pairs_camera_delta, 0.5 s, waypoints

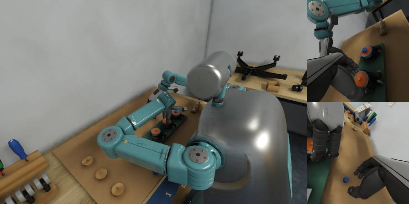R 14 47 986, 5 85 53, -93 23 -29, 36, tips 15 21 124, 21 72 126, 4 72 126. L 76 104 874, 4 85 53, 4 53 -85, 47, tips 15 -13 124, 21 -76 126, 4 -75 125. Base. Camera 630, -4 -85 -53

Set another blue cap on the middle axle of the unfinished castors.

R: position x=-10 y=+29 z=+1 rotation rx=-0.3 ry=+0.2 rz=+0.5 grip=+1 thumb thumb_x=+0 thumb_y=+0 thumb_z=+0 index index_x=+0 index_y=+0 index_z=+0 middle middle_x=+0 middle_y=+0 middle_z=+0 | L: position x=+0 y=-9 z=-5 grip=+14 thumb thumb_x=+0 thumb_y=+5 thumb_z=+0 index index_x=+0 index_y=-9 index_z=+0 middle middle_x=+0 middle_y=-10 middle_z=+0 | base forward=+0 left=+0 turn_left=+0.0
